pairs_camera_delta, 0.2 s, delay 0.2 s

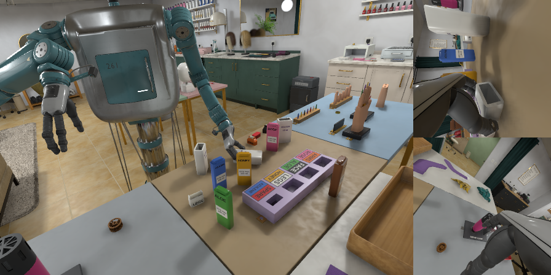R -358 -1 560, 10 89 45, 12 44 -89, 96, tips 15 -12 123, 21 106 124, 4 106 125. L 159 79 904, 74 66 11, 28 -46 84, 59, tips 15 -9 124, 21 -82 125, 4 -83 125. Base. Camera 1316, -10 -89 -45

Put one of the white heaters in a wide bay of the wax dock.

R: position x=+0 y=+0 z=+0 | L: position x=-1 y=-21 z=-11 rotation rx=+1.6 ry=-4.9 rz=+5.4 grip=-16 thumb thumb_x=+2 thumb_y=-26 thumb_z=-3 index index_x=-1 index_y=+17 index_z=-2 middle middle_x=+0 middle_y=+9 middle_z=-1 | base forward=+0 left=+0 turn_left=+0.0
